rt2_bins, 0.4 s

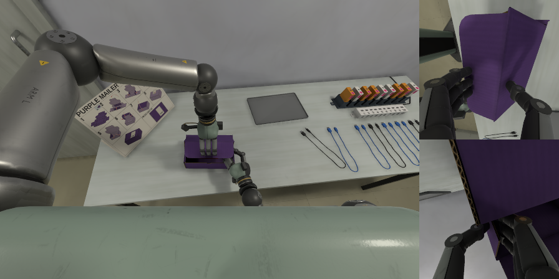R 460 -102 113, 96 26 -11, -24 96 16, 0, tips 0 -6 141, 23 7 145, 0 8 145, -23 9 145. L 443 -1 194, -14 -5 -99, 99 -4 -14, 61, tips 0 41 145, 23 -39 146, 0 -38 147, -23 -38 147. Base. Head 0 60. Camera 120 -2 801, 50 0 -87, 0 -100 0

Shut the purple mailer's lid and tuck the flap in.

0 127 128 128 118 128 146 255 128 112 136 128 142 136 128 141 134 128 141 134 128 128 128 128 128 128 130 128 128 128 128 128 128 128 128 128 128 128 128 128 128 128 128 128
